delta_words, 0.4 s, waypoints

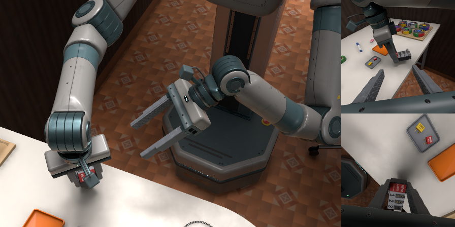R -206 802 419, -6 99 15, -93 0 -37, 45. L -69 715 477, -78 57 -26, -32 0 95, 80. Camera 868, 0 79 61, 100 0 0

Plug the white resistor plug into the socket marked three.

R right 7 down 6 near 3 ccw 20 close 10 L right 0 tipaway 0
